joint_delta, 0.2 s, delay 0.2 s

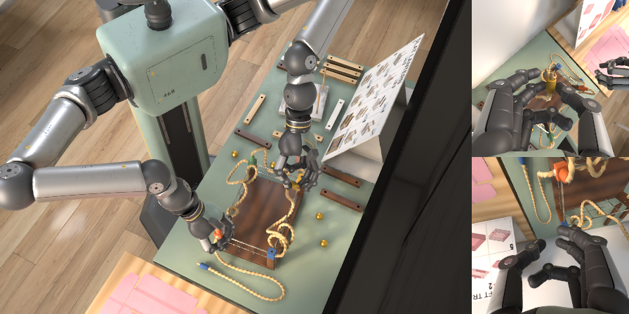R joints 117 50 -113 125 -56 -2 51, 522 -140 229, 34 30 -89, -44 89 13, 15, tips 0 -16 145, 23 19 147, 0 16 147, -23 -21 97. L joints 136 38 -121 125 -46 4 -109, 529 71 322, 42 -34 -84, -36 -91 20, 11, tips 0 16 145, 23 -25 146, 0 -13 148, -23 22 97. Torso joints 720. Base. Camera 990 -337 1442, -46 25 -85, 56 83 -6

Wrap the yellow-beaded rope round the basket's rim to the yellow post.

R500521499485502509476500t500500500i500501500m500500499r500500501 L532640523572649474138489t500494498i500500500m500507497r500500501 B500500500
